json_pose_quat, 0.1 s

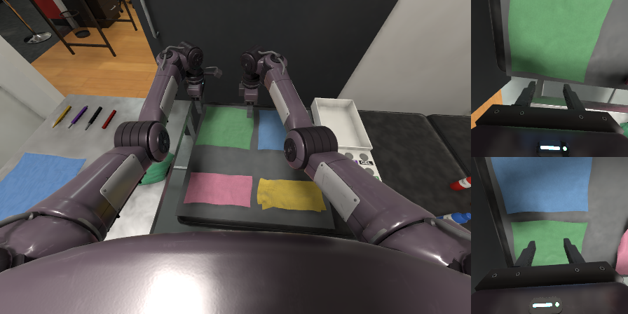R 672 -51 130, 0 -1 -100, -100 3 0, 57. L 695 155 130, 0 0 -100, -100 3 0, 57. Base. Camera 126 1 636, 52 1 -85, 1 -100 0
{"right": {"position": [0.672, -0.051, 0.130], "rotation": [0.002, 0.697, -0.717, 0.003], "gripper": 0.057}, "left": {"position": [0.695, 0.155, 0.130], "rotation": [0.001, -0.696, 0.718, -0.002], "gripper": 0.057}, "base": [0.000, 0.000, 0.000]}

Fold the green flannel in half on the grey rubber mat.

{"right": {"position": [0.671, -0.052, 0.112]}, "left": {"position": [0.695, 0.156, 0.112]}, "base": [0.000, 0.000, 0.001]}
